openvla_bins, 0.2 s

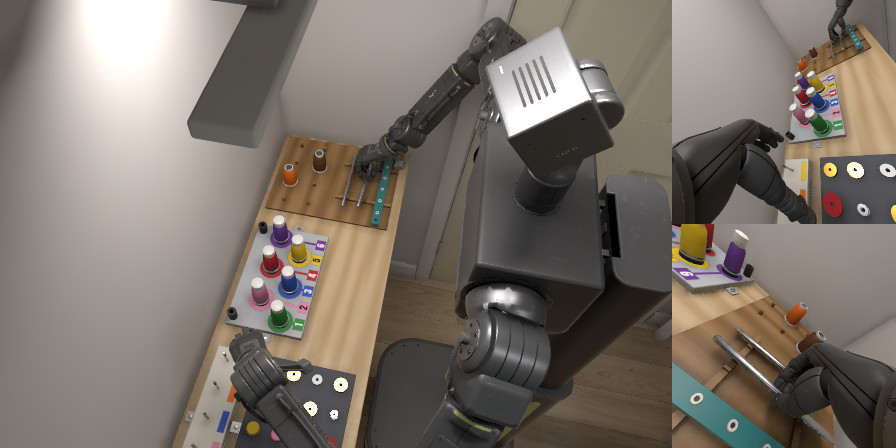R 86 -133 1487, -1 60 80, -98 -17 12, 7, tips 13 29 105, 18 49 105, 3 49 106, -11 47 103, -24 44 92. L -146 263 1033, 0 56 83, 39 76 -52, 81, tips 13 10 103, 18 -89 104, 3 -89 105, -11 -90 102, -24 -88 86. Base. Camera 1201, 0 -56 -83

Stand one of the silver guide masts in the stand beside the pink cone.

124 113 98 132 126 127 0 128 128 128 128 128 128 128 127 128 129 127 128 128 128 128 128 128 128 128 128 128 255 128 128 128 128 128 128 128 128 128 128 128 128 128 128 128 128 128 128
